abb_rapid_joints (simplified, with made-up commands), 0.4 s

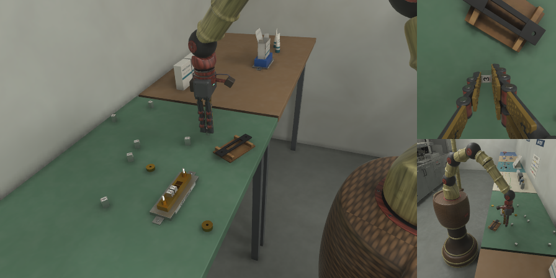R joints 2 29 30 78 1 43 -33, 673 -16 64, 1 1 -100, -51 86 1, 17. Torso joints 259. Base. Camera 5 574 618, 62 -54 -57, -69 -72 -7
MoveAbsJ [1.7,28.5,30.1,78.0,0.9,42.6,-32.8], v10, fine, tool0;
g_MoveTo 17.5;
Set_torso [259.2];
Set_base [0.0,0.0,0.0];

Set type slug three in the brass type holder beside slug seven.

MoveAbsJ [-8.7,19.9,31.1,85.3,0.7,43.5,-57.6], v400, fine, tool0;
g_MoveTo 13.8;
Set_base [-0.1,-0.1,0.0];
